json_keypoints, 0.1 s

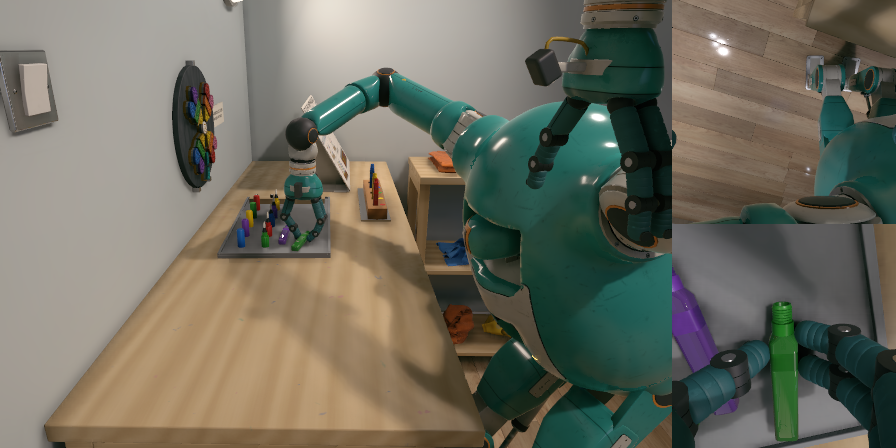R 391 -391 25, -1 0 -100, -89 46 0, 15, tips 0 -17 145, 12 14 147, -12 16 146. L 242 285 309, 0 0 -100, 0 -100 0, 126, tips 0 75 145, 12 -74 147, -12 -74 147. Base. Camera 580 645 441, -23 -91 -35, -97 25 0
{"right": {"points": [391.2, -391.1, 144.7, 406.2, -399.3, 24.6, 374.9, -383.0, 24.8], "thumb": [0.0, -17.2, 145.3], "index": [11.5, 14.4, 146.7], "middle": [-11.5, 15.9, 146.4]}, "left": {"points": [242.1, 285.1, 429.1, 242.1, 212.0, 309.1, 242.3, 358.1, 309.1], "thumb": [0.0, 75.1, 145.4], "index": [11.5, -74.0, 146.6], "middle": [-11.5, -74.0, 146.6]}, "base": [0.0, 0.0, 0.000]}

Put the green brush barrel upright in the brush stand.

{"right": {"points": [391.1, -391.2, 143.7, 399.0, -395.8, 23.7, 381.3, -386.6, 23.8], "thumb": [0.0, -15.3, 145.4], "index": [11.5, 10.6, 146.6], "middle": [-11.5, 11.5, 146.4]}, "left": {"points": [242.1, 284.8, 429.4, 242.2, 211.7, 309.4, 242.3, 357.8, 309.4]}, "base": [-0.2, -0.1, 0.000]}
